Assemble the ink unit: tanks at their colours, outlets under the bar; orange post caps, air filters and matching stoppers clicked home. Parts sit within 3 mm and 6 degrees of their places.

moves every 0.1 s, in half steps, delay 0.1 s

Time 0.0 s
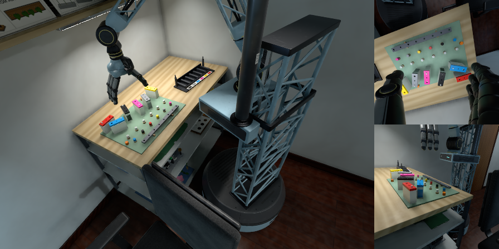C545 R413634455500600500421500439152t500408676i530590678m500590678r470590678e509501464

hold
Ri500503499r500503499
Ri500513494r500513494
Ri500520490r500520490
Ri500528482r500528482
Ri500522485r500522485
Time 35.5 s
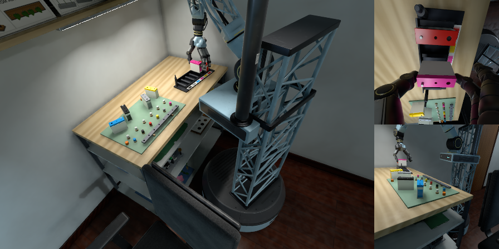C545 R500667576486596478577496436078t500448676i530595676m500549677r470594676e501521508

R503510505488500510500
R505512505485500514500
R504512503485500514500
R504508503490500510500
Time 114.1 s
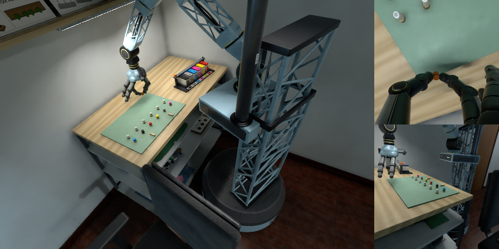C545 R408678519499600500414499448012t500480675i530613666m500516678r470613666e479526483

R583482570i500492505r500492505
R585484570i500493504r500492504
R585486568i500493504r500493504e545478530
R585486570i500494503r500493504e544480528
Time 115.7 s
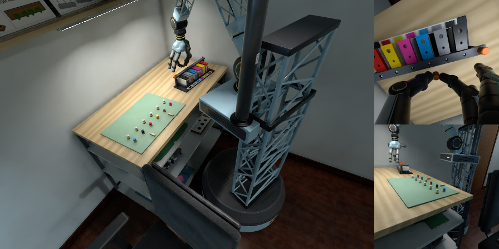C545 R479666576499600499414498448012t500480675i530596676m500516678r470594676e519512509

R585486570
R585488570
R585488568
R581488567
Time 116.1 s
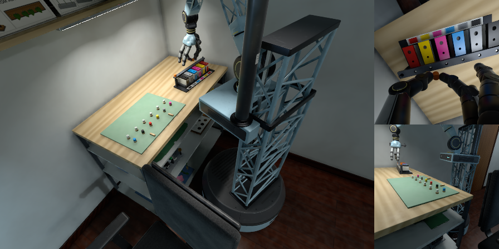C545 R497663590499600499414498448012t500480675i530596676m500516678r470594676e528512515

R573492560
R560498549
R545504534
R528508523
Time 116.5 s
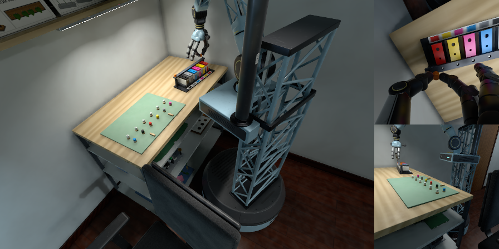C545 R511662602499600499414498448012t500480675i530596676m500516678r470594676e536514521

R516508513
R507506507
hold
hold
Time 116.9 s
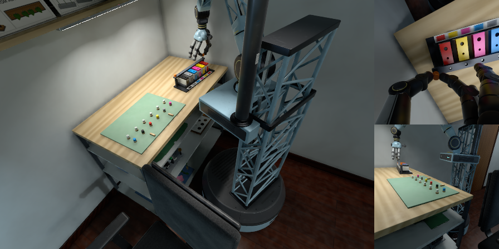C545 R514664605499600499414498448012t500480675i530596676m500516678r470594676e538516524

hold
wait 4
R498500498503500496500
R496502497
R496502497503500496500
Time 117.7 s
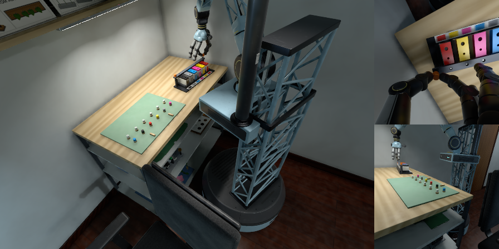C545 R514664605500600500414500448012t500480675i530596676m500516678r470594676e537516523

R498504500
R498504502
R498506502
R500508502e493504503
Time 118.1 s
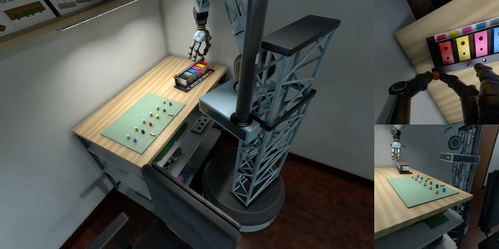C545 R514665605501600501414502449012t500480675i530596676m500516678r470594676e535516523

R500508500e493504503
Re496502501
hold
hold
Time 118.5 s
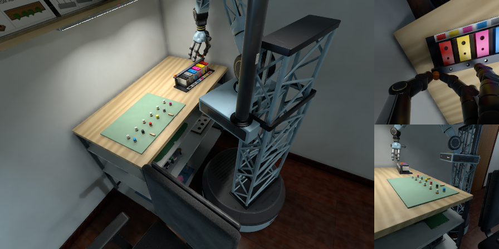C545 R514666605501600501414502449012t500480675i530596676m500516678r470594676e534517523

hold
R502504500t500506498m500492497
R502508500t500501500m500499500
Rt500499500m500501500
